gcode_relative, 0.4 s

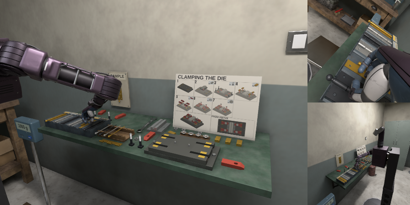R 408 -83 61, -19 2 -98, 10 100 0, 7, tips 14 25 91, 15 54 91, 6 36 63, -8 34 55, -18 32 49. Base. Camera -344 -832 469, 87 40 -29, 40 -92 -5

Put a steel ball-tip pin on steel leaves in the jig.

G91 G1 X7.3 Y-85.8 Z0.2 A0.0 B0.0 C0.0 S7.7
